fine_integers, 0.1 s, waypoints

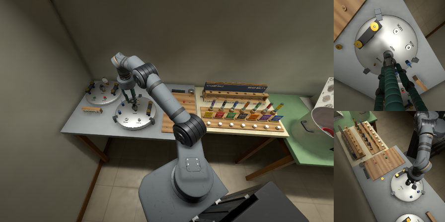R 684 48 163, 0 -1 -100, -85 53 0, 40. Base. Head -28 51. Camera 7 133 832, 55 -30 -78, -47 -88 0
68420,4786,16292,15213,-27446,109,4045,0,0,0,-4896,8926

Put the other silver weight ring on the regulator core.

68350,4570,13917,15317,-27395,48,3264,-1,-1,-1,-4837,8912
